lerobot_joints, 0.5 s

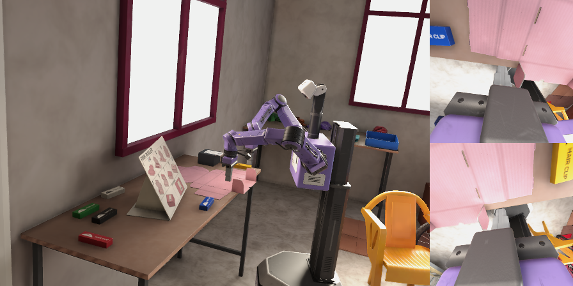R joints 147 32 49 125 -31 -73 106, 375 -97 89, 2 4 -100, -32 -94 -5, 0. L joints 141 44 39 104 -31 -87 45, 490 241 89, -1 -4 -100, -32 -95 4, 0. Torso joints 562. Base. Camera 489 2154 731, 4 -97 -23, -99 -7 9
{"right_j1.pos": 146.9, "right_j2.pos": 32.1, "right_j3.pos": 49.1, "right_j4.pos": 125.1, "right_j5.pos": -30.5, "right_j6.pos": -73.2, "right_j7.pos": 105.6, "right_grip.pos": 0, "left_j1.pos": 141.4, "left_j2.pos": 44.5, "left_j3.pos": 38.8, "left_j4.pos": 104.5, "left_j5.pos": -30.6, "left_j6.pos": -86.8, "left_j7.pos": 45.2, "left_grip.pos": 0, "t1.pos": 562.5, "forward.pos": 0.0, "left.pos": 0.0, "turn_left.pos": 0.0}

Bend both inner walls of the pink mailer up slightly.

{"right_j1.pos": 146.4, "right_j2.pos": 43.1, "right_j3.pos": 36.7, "right_j4.pos": 123.5, "right_j5.pos": -38.1, "right_j6.pos": -82.1, "right_j7.pos": 97.9, "right_grip.pos": 0, "left_j1.pos": 127.7, "left_j2.pos": 37.7, "left_j3.pos": 39.3, "left_j4.pos": 81.2, "left_j5.pos": -35.0, "left_j6.pos": -87.2, "left_j7.pos": 33.0, "left_grip.pos": 0, "t1.pos": 562.3, "forward.pos": -0.1, "left.pos": 0.0, "turn_left.pos": 0.0}
